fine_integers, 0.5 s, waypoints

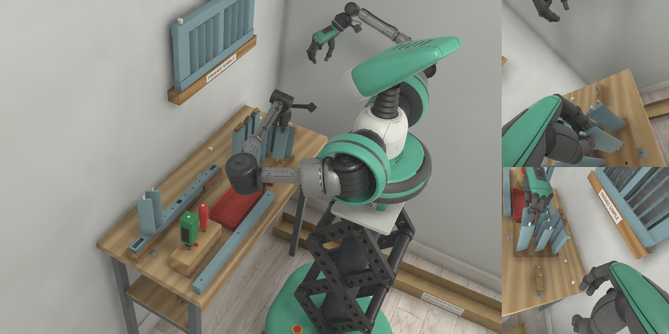R 398 -481 318, 0 0 -100, 70 72 0, 37, tips 14 21 124, 24 73 125, 6 74 126, -10 40 66, -22 39 60. L 372 -131 205, 0 0 -100, -36 93 0, 5, tips 15 -37 124, 21 -58 125, 4 -57 123, -10 -40 67, -22 -39 60. Base. Camera -171 1174 1291, 33 -66 -68, -86 -50 6
39792,-48107,31821,11828,29058,-20,3748,1435,2097,12382,2424,7320,12488,611,7370,12551,-966,4003,6557,-2157,3925,5971,37234,-13082,20519,-5733,30847,-44,481,1500,-3724,12383,2132,-5755,12471,380,-5657,12260,-1000,-4032,6651,-2152,-3914,6007,0,0,0

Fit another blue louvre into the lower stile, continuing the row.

39811,-48051,31842,11828,29054,-34,3760,1449,2124,12382,2421,7326,12486,608,7364,12554,-970,4003,6560,-2143,3926,5982,42400,4338,24969,-6712,30798,135,0,1524,-4392,12171,2101,-5373,12348,406,-5327,12102,-1003,-4035,6680,-2117,-3894,6033,-2,-15,-2
